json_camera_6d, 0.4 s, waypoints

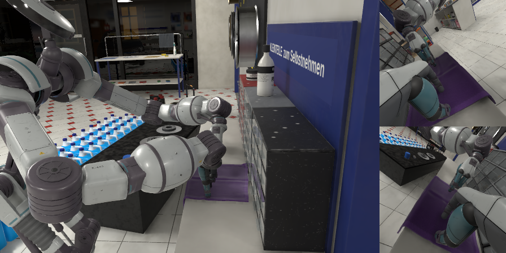R 71 227 1127, 6 93 37, 18 -37 91, 21, tips 21 29 153, 22 87 154, 9 54 93. L 104 159 1325, 4 97 25, 16 -26 95, 20, tips 21 -30 153, 22 -87 154, 9 -55 93. Camera 1422, -5 -95 -31
{"right": {"position": [0.071, 0.227, 1.127], "rotation": [-0.982, -0.012, 0.188, 0.178, -0.373, 0.911], "gripper": 0.021, "thumb": [0.021, 0.029, 0.153], "index": [0.022, 0.087, 0.154], "middle": [0.009, 0.054, 0.093]}, "left": {"position": [0.104, 0.159, 1.325], "rotation": [-0.986, -0.006, 0.167, 0.163, -0.257, 0.953], "gripper": 0.020, "thumb": [0.021, -0.030, 0.153], "index": [0.022, -0.087, 0.154], "middle": [0.009, -0.055, 0.093]}}

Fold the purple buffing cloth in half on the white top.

{"right": {"position": [0.071, 0.232, 1.129], "rotation": [-0.982, -0.012, 0.187, 0.178, -0.373, 0.911], "gripper": 0.021, "thumb": [0.021, 0.030, 0.153], "index": [0.022, 0.087, 0.154], "middle": [0.009, 0.054, 0.093]}, "left": {"position": [0.105, 0.165, 1.328], "rotation": [-0.986, -0.006, 0.167, 0.163, -0.257, 0.953], "gripper": 0.021, "thumb": [0.022, -0.029, 0.153], "index": [0.022, -0.087, 0.154], "middle": [0.008, -0.055, 0.092]}}
